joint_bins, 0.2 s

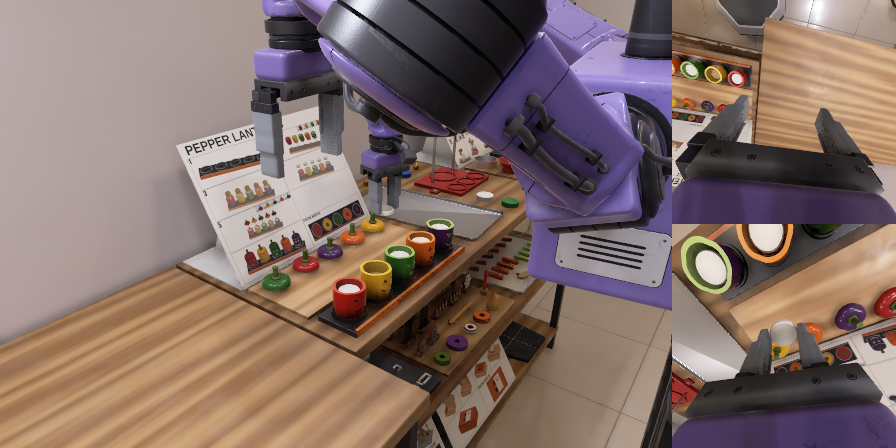R joints 122 34 40 104 -50 -66 93, 493 -190 902, 0 -1 -100, 39 92 -1, 37. L joints 162 60 44 120 -16 -115 78, 383 259 1152, 0 0 -100, 13 99 0, 94. Torso joints 758. Base. Camera 31 760 1341, 48 -77 -42, -86 -52 -2

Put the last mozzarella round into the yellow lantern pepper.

128 107 135 134 129 135 149 90 128 128 128 128 128 128 128 255 129 128 128 128
